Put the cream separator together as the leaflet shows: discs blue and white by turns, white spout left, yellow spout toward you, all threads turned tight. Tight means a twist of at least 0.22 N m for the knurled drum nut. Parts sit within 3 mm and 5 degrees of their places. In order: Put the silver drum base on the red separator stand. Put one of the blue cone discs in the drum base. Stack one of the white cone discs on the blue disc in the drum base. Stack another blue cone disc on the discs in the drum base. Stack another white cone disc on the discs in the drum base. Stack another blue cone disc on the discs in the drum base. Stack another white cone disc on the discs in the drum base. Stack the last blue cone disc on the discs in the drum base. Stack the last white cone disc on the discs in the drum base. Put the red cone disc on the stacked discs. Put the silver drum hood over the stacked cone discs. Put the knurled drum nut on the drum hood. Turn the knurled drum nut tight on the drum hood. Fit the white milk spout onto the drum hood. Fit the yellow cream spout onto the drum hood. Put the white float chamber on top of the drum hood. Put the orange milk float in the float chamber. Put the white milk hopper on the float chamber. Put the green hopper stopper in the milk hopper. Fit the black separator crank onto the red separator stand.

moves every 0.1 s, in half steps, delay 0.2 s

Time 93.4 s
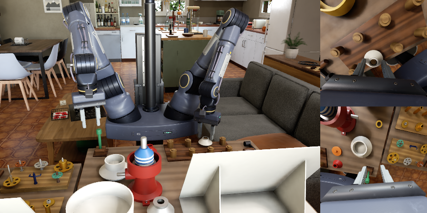C521 R435605473500600500408500461041e412509538 L552642519500600500413500549045e579515546

hold
hold
L500498503
hold
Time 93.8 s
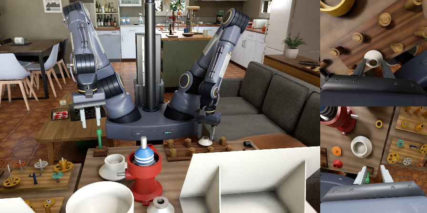C521 R435605473500600500408500461041e412509538 L551642519500600501413500549045e579515545

hold
hold
hold
L501480501500500500496
L500456500
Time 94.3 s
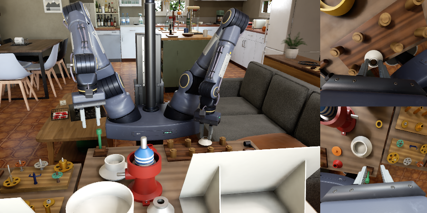C521 R435605473500600500408500461041e412509538 L551642519500600500413500549027e579515545

L493430493
L484414482
L466420463
L448434444
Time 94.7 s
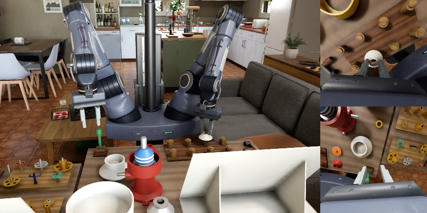C521 R435605474500600500408500461041e412509538 L551631518501600500413501549027e571510562

L441448432
L438454426
L436460428
L435458426
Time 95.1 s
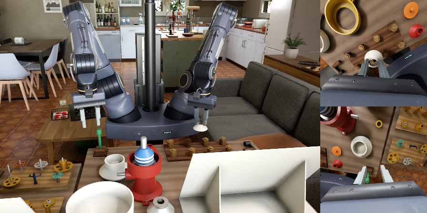C521 R435605474500600500408500461041e412509538 L541618507500600501413500549027e572510559

L435458426
L436458428
L435458426
L435458426
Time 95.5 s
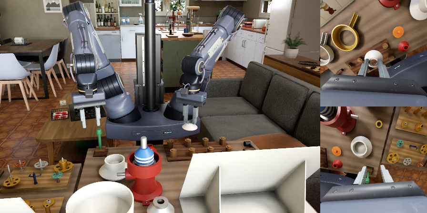C521 R435605473500600500408500461041e412509538 L527609490500600501413500549027e573513542

L436458428
L438458429
L438458429
L436458425e449532431
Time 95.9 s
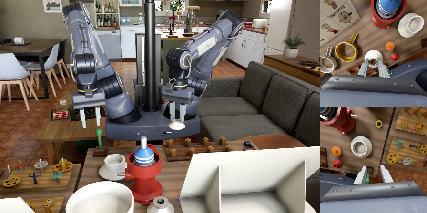C521 R435605473500600500408500461041e412509539 L512599472500600501413500549027e565519521

L438458426e444534434
L438460429
L435464426
L439478430
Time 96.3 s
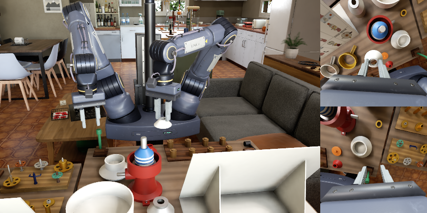C521 R435605473500600500408500461041e412509539 L498589455500600501413500549027e552526507

L454510447
L475540468
L491536486
L499518499
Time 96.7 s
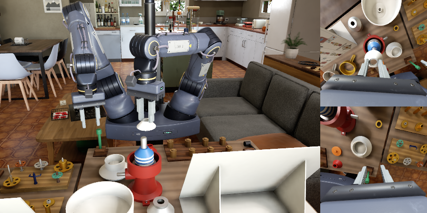C521 R434605473500600500408500461041e412509539 L487587442501600501413500549027e540533499

hold
L503500503
hold
hold
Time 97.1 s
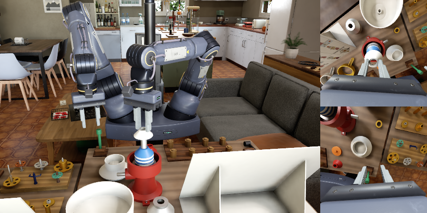C521 R435605473500600500408500461041e412509539 L485593441500600501413500549027e539535497

hold
hold
L503498503
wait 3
L501512501
L501524501
L501528501
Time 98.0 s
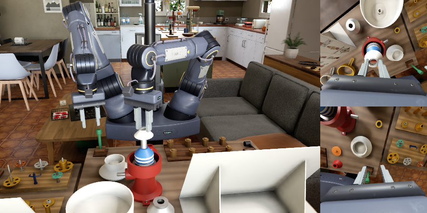C521 R435605473500600500408500461041e412509539 L486593441500600501413500549027e540535497

L500526503
L500522503
L502522504
L501528501
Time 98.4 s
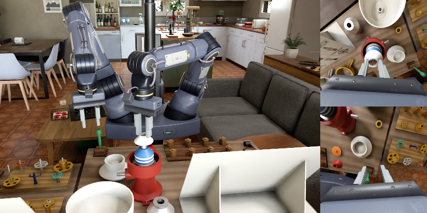C521 R435605473500600500408500461041e412509539 L486599440500600501413500549027e540536496

L501534501
L500530503e507514490
L502522504
hold
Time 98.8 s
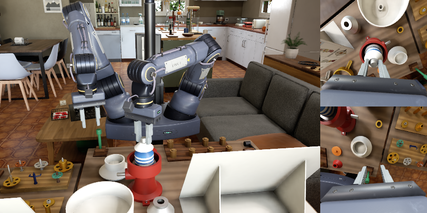C521 R434605473500600500408500461041e412509539 L486606440500600501413500549028e541538495

L501502501
hold
hold
L501500501500500500514
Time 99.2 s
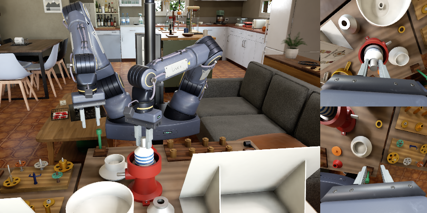C521 R435605473500600500408500461041e412509539 L485608440500600501413500549028e541539494

hold
hold
hold
hold
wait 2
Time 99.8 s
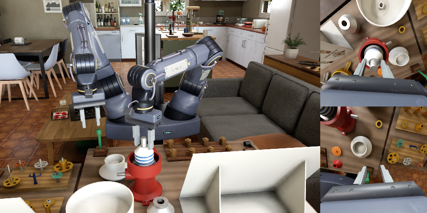C521 R435605473500600500408500461041e412509539 L486608440500600501413500549042e541539494

hold
R515506511500498500505 L502478504
R529516521500496500500 L502456504
R549526535500494500500 L504432504
R564534543500494500500 L513420507500498500500
R574540549500494500500 L542430520500496500500
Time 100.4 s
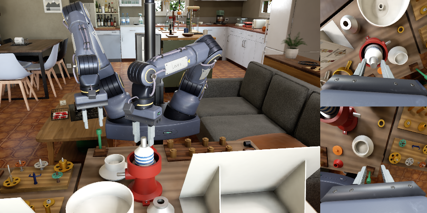C521 R438607475500600501408500460046e412509538 L486604441500600501413500549042e541537495

R576540551500494500500 L571460533500496500500
R578540551499492499500 L589490539500496500500
R577542552499492499500 L594508540500496500500e581472545
R574540549500492500500 L592516542500496500500e577478546
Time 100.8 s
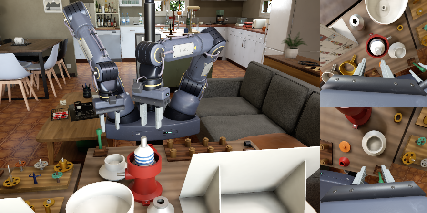C521 R455617487500600500411500455046e416509532 L496590445500600500412500547042e552528504

R574540549500492500500 L592518542500496500500
R576542551501492499500 L594518543500496500500
R574540549501492499500 L589518542500496500500
R570542548500494500500 L589518542500496500500
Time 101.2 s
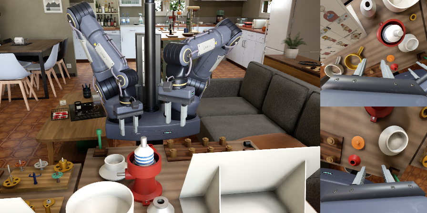C521 R471626498500600500414500449046e426510521 L517594454500600500410500544042e567523517

R564544543499494499500 L589518542501496499500
R544544529500494497500 L586520539501496499500
R520538516501496499500 L576524535500496500500
R506524505 L549530524500496500500
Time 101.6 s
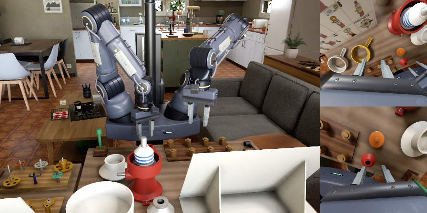C521 R486636507499600500417499445046e444513512 L537599463500600500409500541042e575519530

R501508501 L522530512
L504518504
hold
L499500501
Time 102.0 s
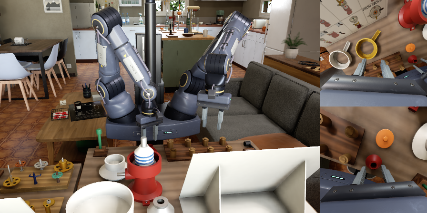C521 R488641508500600501417500444046e448514510 L546605467500600500408500539042e578518534

hold
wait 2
L497498500
R499500501
hold
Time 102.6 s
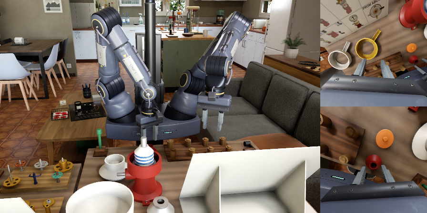C521 R488640508500600501417500444046e448514510 L546605467500600500408500539042e578519533

hold
hold
R499512501
R499526501
R500532503
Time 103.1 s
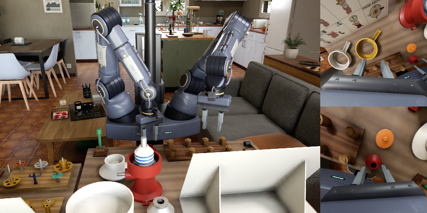C521 R488641508500600501417500444046e448514510 L546605467500600500408500539042e578519533

R500528503
R499516501 L497498503
hold
hold
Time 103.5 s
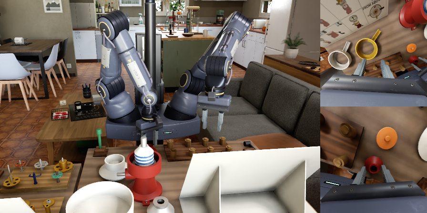C521 R488647508500600501417500444046e456517507 L546605467500600500408500539042e578519533

R499500501499498499477
hold
R500500503500500500500
R499498501
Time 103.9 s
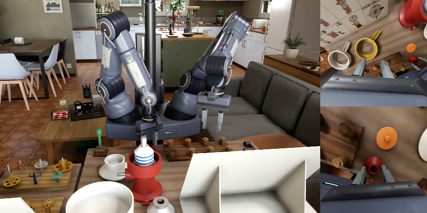C521 R488647508500600500418500443037e456517508 L546605467500600500408500539042e578519533

hold
hold
R500500503500500500495
hold
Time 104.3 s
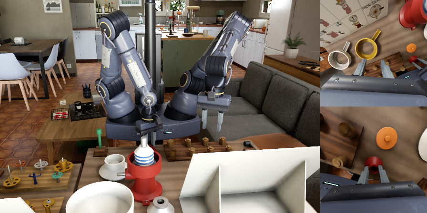C521 R487647508500600500417500444027e456517507 L546605467500600500408500539042e578519533

hold
hold
R499480501
R499456499
R497430494
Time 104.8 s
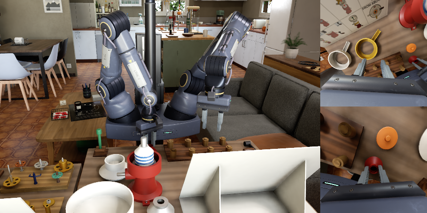C521 R488647509500600501417500444027e454516508 L546605467500600500408500539042e578519533

R497414486
R497408470
R497412456
R498418438
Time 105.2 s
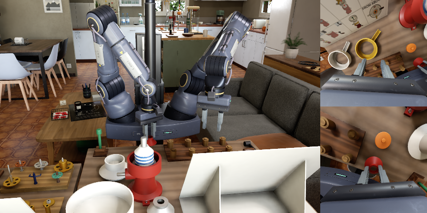C521 R487631506500600500417500444027e437511516 L546605467500600500408500539042e578519533

R497428427
R497438418
R495442414
R494442412
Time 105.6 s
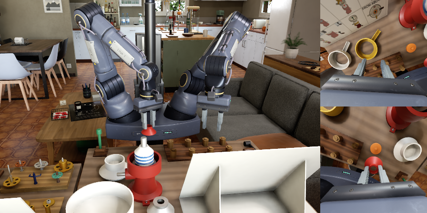C521 R487614492500600501417501444027e429510519 L546605467500600500408500539042e578519533

R495444414
R495444414
R495444414e506516467
R495442414
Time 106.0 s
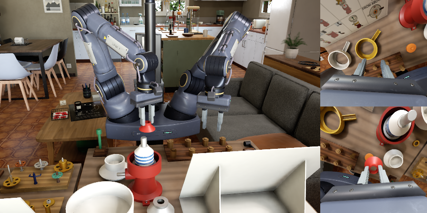C521 R486601472500600501417501444027e429512515 L546605467500600500408500539042e578518533

R495444414
R497452412
R497466415
R496502436
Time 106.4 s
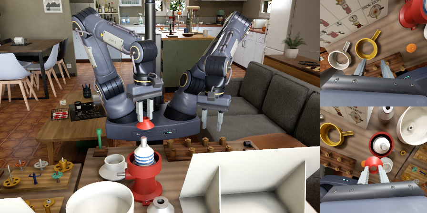C521 R486589453500600501417501444027e432517506 L546605467500600500408500539042e578519534

R497534465
R498534487
R499516499
R499504501
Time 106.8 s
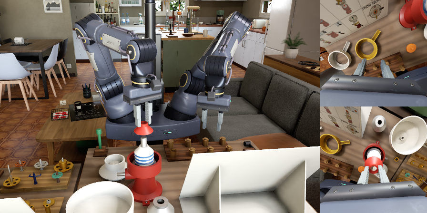C521 R485591441500600501417500444027e435521500 L546605467500600500408500539042e578519534

hold
hold
hold
R502512504
R502524504
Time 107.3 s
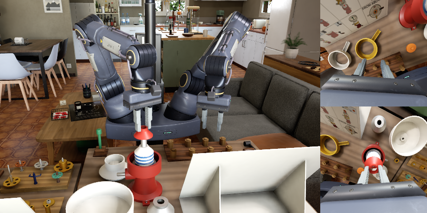C521 R485592441500600500417500444027e435521500 L546605467500600500408500539042e578519534

R500528503
R499524501
R499520501
R499520504
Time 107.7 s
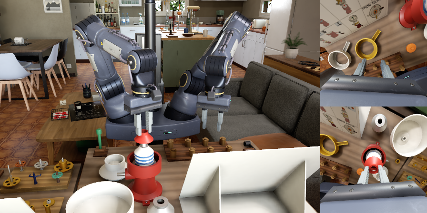C521 R486597441500600501417500444027e436522499 L546605467500600500408500539042e578519534

R500524503
R500528503
R499526501
R499518501
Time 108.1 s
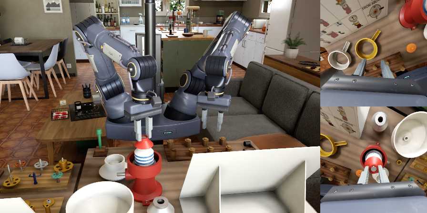C521 R486603441500600501417500444027e436523497 L546605467500600500408500539042e578519534

R499510501
hold
hold
R499500501500500500515
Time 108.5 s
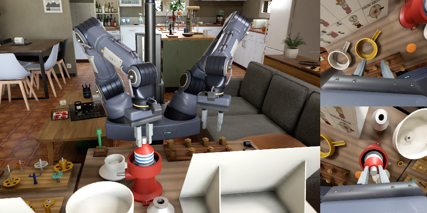C521 R486606441500600500417500444028e436523496 L546605467500600500408500539042e578519534

hold
hold
hold
hold
hold
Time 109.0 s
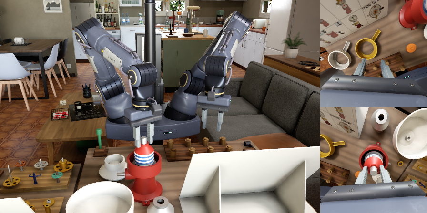C521 R486607441500600501417500444043e436523496 L546605467500600500408500539042e578519534

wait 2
R500480503
R499460501500498500540
R501440499497492497540
R505432491494484495540
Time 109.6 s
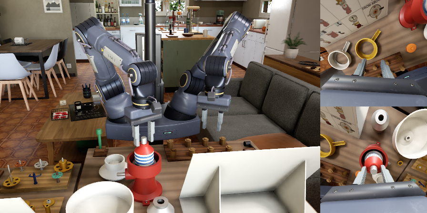C521 R486604441500600501417500444043e436523497 L546605467500600500408500539042e578519534

R509452476491476492540
R514484458488470489533
R520522440490470488500
R526548431491472486500
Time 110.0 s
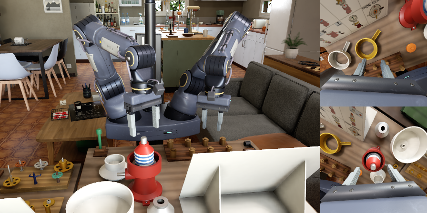C521 R488593435506600495429501430096e434522498 L546605467500600500408500539042e578519534

R525560428491470486500
R527562427490470488500
R525562425490472488500
R525560428491472486500
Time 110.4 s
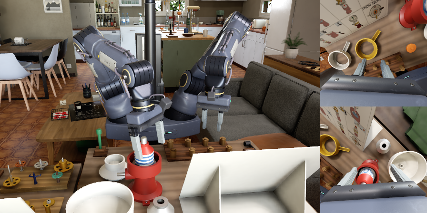C521 R494605419518598491446502416100e437533486 L546605467500600500408500539042e578519534

R524562430491472486500
R523562437491472489500
R517554458493478490500
R508544483494486492500
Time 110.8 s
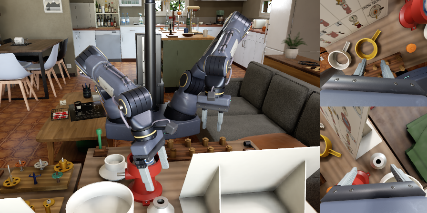C521 R499617405527596491463502407100e440545477 L546605467500600500408500539042e578519534

R501524496497492494500
hold
hold
R500498503
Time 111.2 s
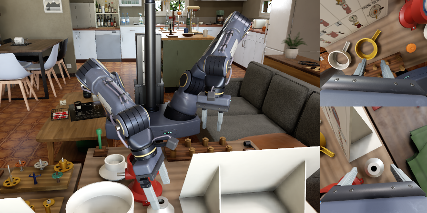C521 R500625401533594491473501404100e441555472 L546605467500600500408500539042e577518534

hold
hold
R500516503
R500534503
R499546501
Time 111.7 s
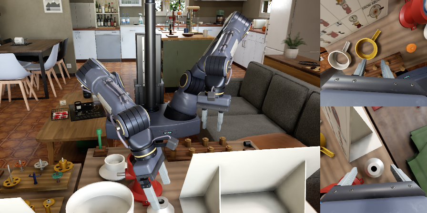C521 R501625401533594491473500404100e441555472 L546605467500600500408500539042e577519534

R499550501e494528492
R499552504e494530489
R499548501
R499544501
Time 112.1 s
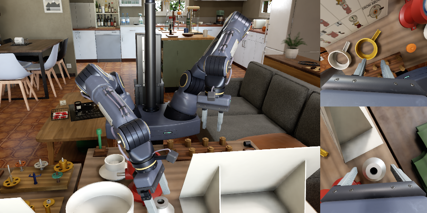C521 R501637401533594491473501404100e440561470 L546605467500600500408500539042e578518534

R499534501
R500518503
R500504503
hold
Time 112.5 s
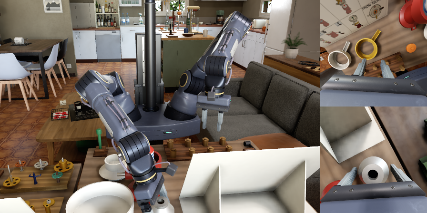C521 R500645401533594491473501404100e440565469 L546605467500600500408500539042e578518534

R499498501500500500460
R499498501500500500460
R500498503500500500460
hold
R499498501499500499460
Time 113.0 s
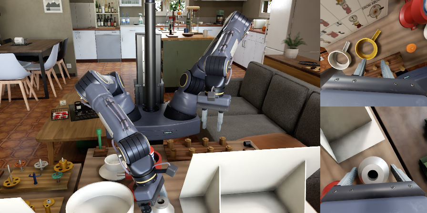C521 R501645401533594491473501404097e440565469 L546605467500600500408500539042e578518534

R499498501500500500490
R499498501500500500490
R499498501500500500490
hold
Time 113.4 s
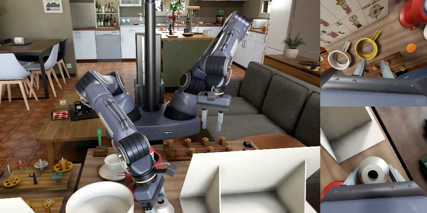C521 R501645401533594491473501404080e440565469 L546605467500600500408500539042e578518534

hold
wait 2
R500480503
R500458503
R500428500499506499500
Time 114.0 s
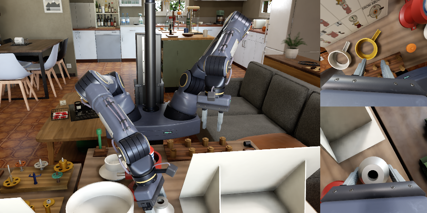C521 R500644401533594492473501404080e440564469 L546605467500600500408500539042e578518534

R499406501499510499500
R499396501500512500500
R499394501500514500500
R499392501500516500500
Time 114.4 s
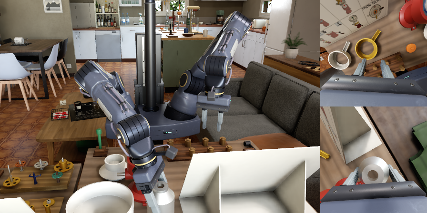C521 R500626401532594489467500406080e440555473 L546605467500600500408500539042e578518534

R496394507500516500500
R491398522500516500500
R484404537500518500500
R480422557500516500500
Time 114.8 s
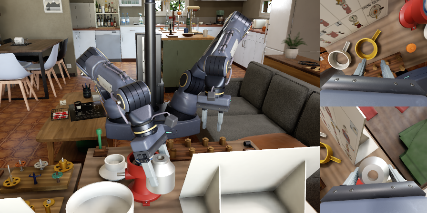C521 R500606402531594486457500410080e441547477 L546605467500600500408500539042e578518534

R475436575501516501500
R471454585501516501500
R468468593500516500500e448442571
R466476596501514499500e449448576
